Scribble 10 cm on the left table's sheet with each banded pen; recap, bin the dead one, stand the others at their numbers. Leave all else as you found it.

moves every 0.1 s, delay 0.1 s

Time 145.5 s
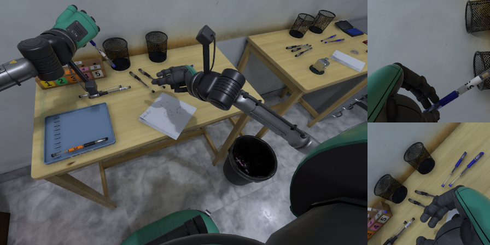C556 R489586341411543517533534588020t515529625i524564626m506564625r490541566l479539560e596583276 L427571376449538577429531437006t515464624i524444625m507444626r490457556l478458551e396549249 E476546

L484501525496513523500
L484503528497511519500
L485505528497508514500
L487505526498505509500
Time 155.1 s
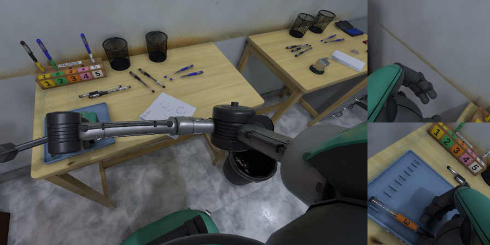C556 R438617307500600500453500588016t514531625i524562626m506562625r490540566l479539560e533579302 L375577319508564576599500489024t515473625i523434625m506434626r490460566l479461559e427599219 E476546

Rt501507500i500494500m500495500
Ri500494500m500495500
Rt500503499i500498499m500499499
Rt501506498i499498499m500499499r500500499l500501499
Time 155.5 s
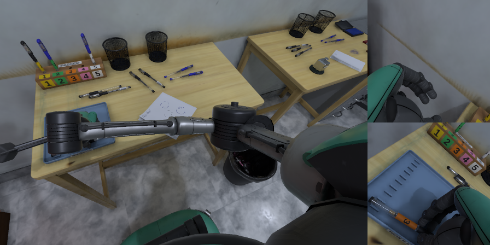C556 R437617307500600500453500588007t515534626i524556626m506556626r490540566l479539560e533579302 L375577319508564576599500489024t515473625i523434625m506434626r490460566l479461559e427599220 E476546

Rr500500498l501501498
R500503501r500500497l501500497
R500499501l500500497
R500494501500501500500
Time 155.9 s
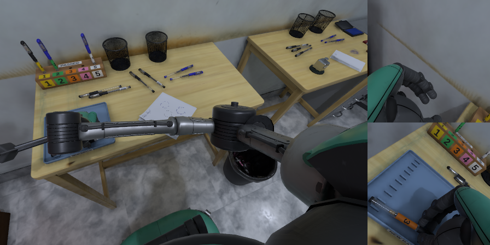C556 R437617307500600500453500588007t515534625i524556626m506557625r490541564l479539558e533579302 L375577319508564576599500489024t515473625i523434625m506434626r490460566l479461559e427599220 E476546

R501483501499503503500
R503474501498506507500 L502500500
R510472506496511512500i500497499r500501499 L512501500501502498500e497500493
R517474512494514515500 L524504502501504495500e496501488
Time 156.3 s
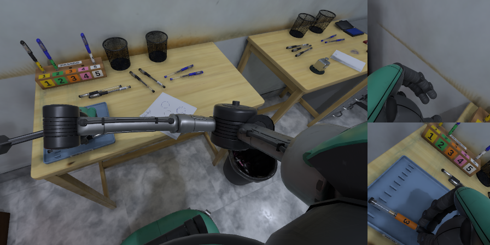C556 R438611307495600498457500590007t515535625i524556626m506557626r490540563l478539556e534579302 L375577319508564576599500489024t515473625i523434625m506434626r490460566l479461559e427599219 E476546

R524481518494516517500 L536507504502505492500e504503490
R527487520494517517500 L546509506503506490500e508504489
R528492521494517518500 L551510506503507490500e507504487
R527492521494516518500 L552510505502508490500e508504489
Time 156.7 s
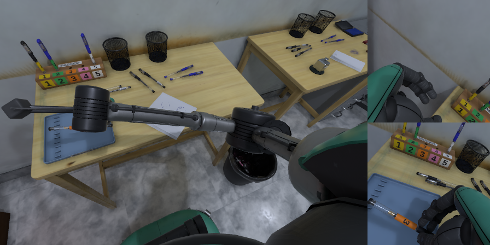C556 R445603313471596494478500598007t515535625i524556626m506557626r490541562l478539556e547582302 L389579321519561577598490483024t515473625i523434625m506434626r490460566l479461559e428600215 E476546

R527493521494516518500 L551511505502508489500e505503488
R527493520494516517500 L552511506503508488500e507504489
R527493520494516517500 L551511506503508489500e505503490
R526493520494516518500 L552511505503508489500e504502491
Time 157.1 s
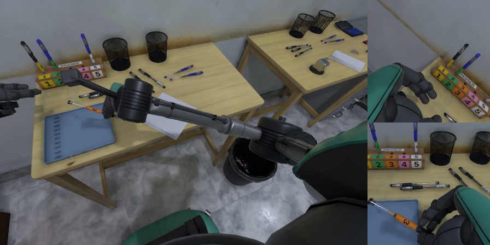C556 R456599322447584496501506600007t515535625i524556626m506557626r490541562l478539556e562586297 L411584323536553577593477472024t515473625i523434625m506434626r490460566l479461559e431602210 E476546

R526493520494517518500 L551511506503508489500e509502493
R527494519494517517500 L552511506503508489500e508502494
R527494519494516517500 L552511506503508489500e504501495
R526494519494516518500 L552511505503508489500e505502496
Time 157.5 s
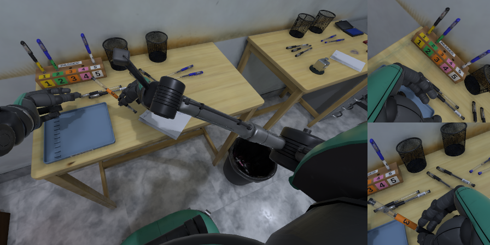C556 R466596331427568504522517596007t515535625i524556626m506557626r490541562l478539556e575587291 L433588326552543574585465461024t515473625i523434625m506434626r490460566l479461559e434603207 E476546

R525494519494516518500e521500483 L551511506503508489500e502500498
R524494518494516517500e518500483 L551511507503508489500e502500500
R521494516495514515500 L547510508502507491500e498499505
R516496512496510511500 L544511510501505493500e501500509
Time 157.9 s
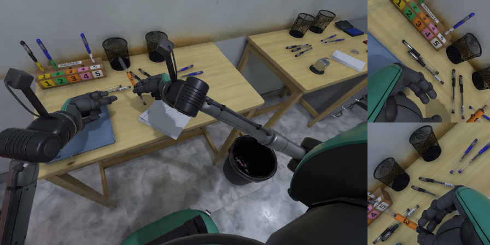C556 R476593339415549518537533587007t515535625i524556626m506557626r490541562l478539556e584587284 L455592329566531569574454450024t515473625i523434625m506434626r490460566l479461559e436603206 E476546

R509498507498506506500 L536509515501503495500e498499515
L530508518501502497500e494497520
L523507518e491496522
L517506515e493495520
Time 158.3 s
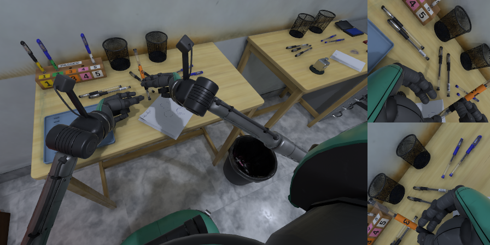C556 R480591343412540525542540582007t515535625i524556626m506557626r490541562l478539556e586588280 L472596335572524566567449446024t515473625i523434625m506434626r490460566l479461559e435603212 E476546

L510503509e496497512
Le499498505
hold
hold
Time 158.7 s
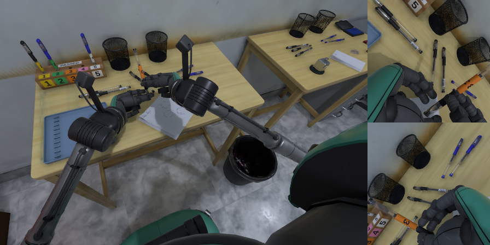C556 R480591343412541525542540582007t515535625i524556626m506557626r490541562l478539556e586588280 L477598339572524565567449445024t515473625i523434625m506434626r490460566l479461559e433601217 E476546

hold
L501500500499494502500e505501502
L502500499498488504500e509502504
L504498498498486504500e510501507
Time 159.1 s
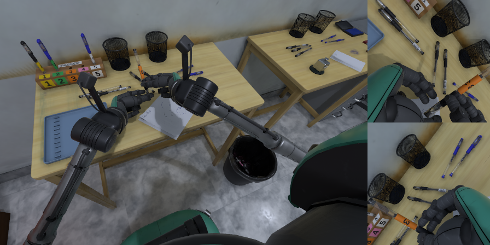C556 R480592343412541525542540582007t515535625i524556626m506557626r490541562l478539556e587588280 L477598339568526569571450450024t515473625i523434625m506434626r490460566l479461559e434601217 E476546

L504498498498487503500e508500508
L502498499499491502500e505499506
L500500500499496501500
L500500500
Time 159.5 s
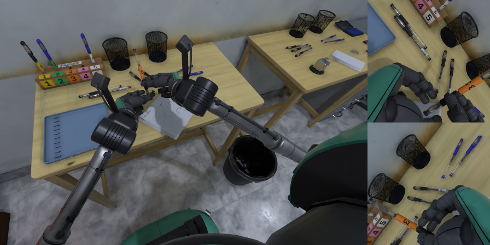C556 R480591343412541525542540582007t515535625i524556626m506557626r490541562l478539556e586588280 L477598339555530578579452462024t515473625i523434625m506434626r490460566l479461559e437602220 E476546

hold
Lt500496499i500502500m500504499
L501499499t500493499i500505500m500506499e496499502
Lt500494500m500506500e493498503
Li500505500m500505500
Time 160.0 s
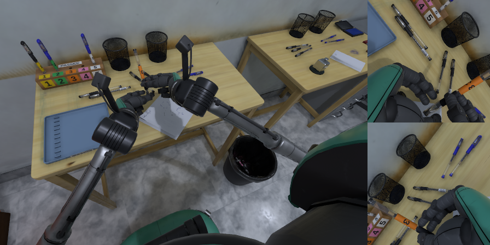C556 R480592343412541525542540582007t515535625i524556626m506557626r490541562l478539556e586588280 L477598339555530578579452463018t515470624i523436625m506437625r490460566l479461559e436601220 E476546

L500500500t500497500i500505500m500505500
Lt500495500i500505500m500505500
Lt500495500i500505500m500505500
Lt500499500i500502500m500501500
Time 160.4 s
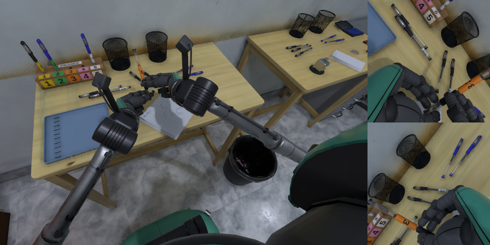C556 R480591343412541525542540582007t515535625i524556626m506557626r490541562l478539556e586588280 L477598339555530578579452463008t515466625i524442626m506443626r490460566l479461559e435601221 E476546

Lt501492497i499503498m500504497
Lt501485494i499506497m499506496r500500497l501500498
Lt502480492i498509496m499509495
Lr500500497l501500497
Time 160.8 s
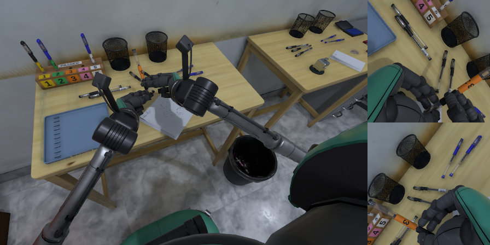C556 R480591343412541525542540582007t515535625i524556626m506557626r490541562l478539556e586588280 L477598338555530578579452463006t515464624i523443625m506444625r490460565l479461559e435601221 E476546

Lr500500497l501500497
Rt500503499m500497499 Lt502483494
R499499500t500501500i500499500m500499500 Lr500500497l500500498
R498498501500499498500t500499500i500501500m500501500 Lr500499497l500500498
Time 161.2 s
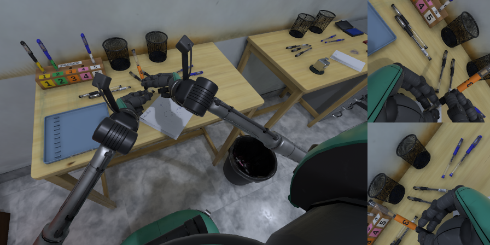C556 R480591343412541525542540582005t515536625i524555626m506556626r490541562l478539556e586588280 L477598339555530578579452463005t515463624i523443625m506444625r490460561l480461555e435601221 E476546

R496497503499497496500t500498500i500502500m500502500
R494496504499496494500t500498500i500503500m500503500 Lt501483494r500499498l500499498
Rt500497500i500503500m500503500
Rt500495500i500507500m500506500r500500501l500500501
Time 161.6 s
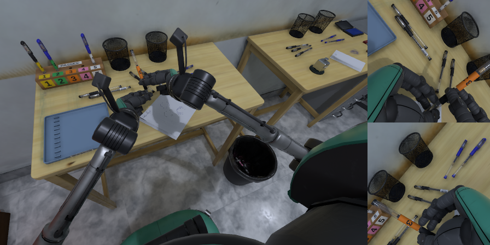C556 R478590344414546521541538583010t515534625i524558626m506559626r490541562l478539556e584587284 L477598339555530578579452463005t516463624i523443625m506444625r490459558l479461553e435601221 E476546

Rt500495500i500507500r500500502l500500502 Lr500499499l500499499
Rm500504500
Rr500500502l500500502
Rt500506500i500495500m500496500r500499503l501500502 Lr499499499l500499499
R499500501498499498500t500507500i500493500m500494500
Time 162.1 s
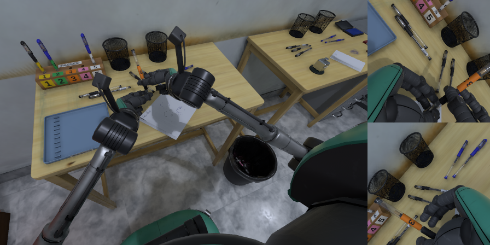C556 R478590344414546521541538583022t515529625i524565626m506565626r490541564l478539558e584587284 L477598339555530578579452463005t515463624i523443625m506444625r490458557l478459552e435601221 E476546

R498500502497499496500t500507499i500493499
R498499502498499497500t500506499i499493499m500494499
Rt500504500i500494500m500494500
Rt501500500i499500500m500497500
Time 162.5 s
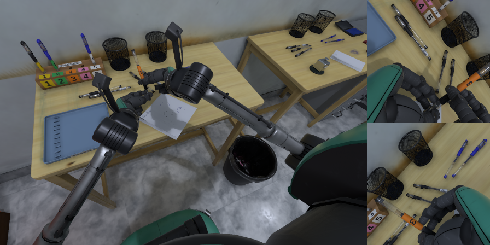C556 R478591344415550519541539582008t514535625i524558626m506559626r491540566l479539559e582587286 L477598339555530578579452463005t515463624i523443625m506444625r490458556l478459551e435601221 E476546

Rt501508497i499498498m500498498r500500499
Rt502516494i498495497m500495496r500500497l500500497
Rt502520492i498491496m499492495 Lt500483494m500508497r500499500
Rt502518493r500500497
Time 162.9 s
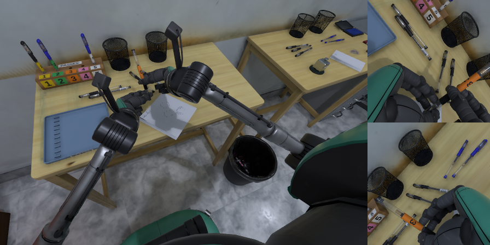C556 R478591345415550519541539582006t515536624i524557625m507557625r491540565l479539559e582587287 L477598339555530578579452463005t515463624i523443625m506444625r490458556l478459551e435601221 E476546

Rr499500497l501500498
Ri499491497l501501498
Rr500500497l500501498
hold
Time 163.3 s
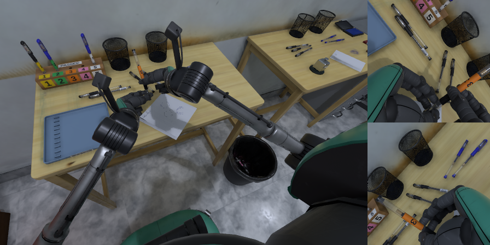C556 R478591345415550519541539582005t514537624i524557625m506557625r490540561l479540555e582587287 L477598339555530578579452463005t515464624i523443625m507444625r490457556l478459551e435601221 E476546

Rr500501497l500500498
hold
R500499500r500501498l500501498 L500500499
R500498501 L501501498
R499497502r500501498l500501498 L501503497
R499495503 L502504497
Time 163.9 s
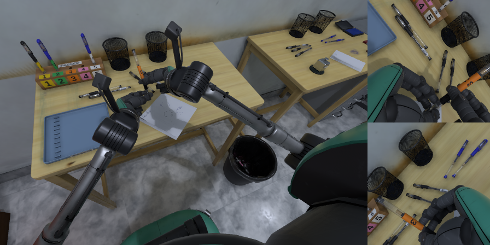C556 R477591345415550519541539582005t514537624i524556625m506557625r490541557l478541552e582587287 L477598338555530578579452463005t515463624i523443625m507444625r490457556l478459551e435601221 E476546

R498492504 L502506496
R497491505r499501499 L502506495
R496490506 L502506495
R496489507 L502505496
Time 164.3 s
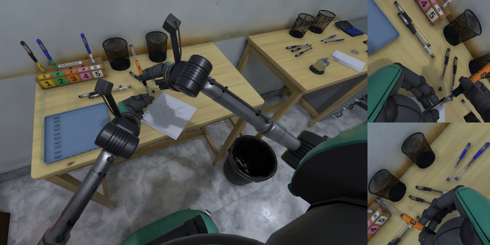C556 R476588347415550519541539582005t514537624i524556625m506557625r490542556l478542551e581586288 L478600337555530578579452463005t515463624i523443625m507444626r490457556l478459551e436602219 E476546

L502503498
L501501499
R500500500
hold
R500499499 L500500498
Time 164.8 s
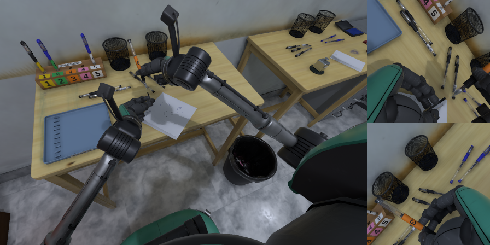C556 R476585348415550519541539582005t514537624i524556625m506557625r490543556l478542551e578586290 L479602336555530578579452463005t515463624i523443625m507444626r490457556l478459551e436602218 E476546

R502500496504498502500 L498499488499499501500
R504501492509496505500 L495498475498498502500e494502483
R505502489513495507500 L492496461498496504500e491502472
R506503487514494509500 L490496451498495505500m499509495e491501463
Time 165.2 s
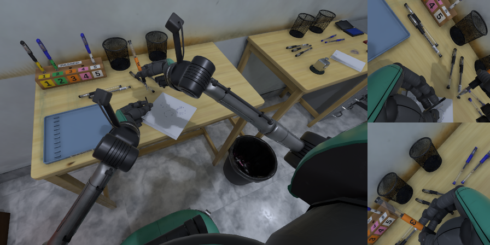C556 R476585346413545519536534587005t514537624i524556625m506557625r490543556l478542551e582586287 L477601329553533578581453465005t515463624i523443625m507444626r490457556l478459551e435602214 E476546

R506507486515494509500e528497473 L489496446498494505500e492499458
R506513485515494509500 L490497448498494505500e492496459
R507521485515493509500 L491497457498495504500e493495467
R508528485515493509500 L494498469498496503500e495495476
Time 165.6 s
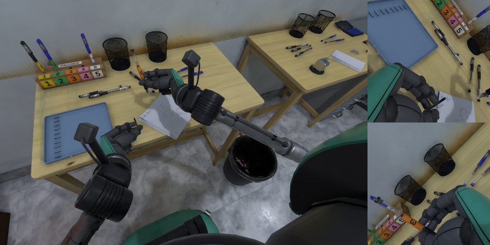C556 R478589341406529519525518595005t514537624i524556625m506557625r490543556l478542551e593586277 L473600308544539581587458473005t515463624i523443625m506444625r490457556l478459551e431602198 E476546

R507533485514494509500 L497499483e497498487
R507535486513495508500
R505533490508497505500
R503526495504498502500
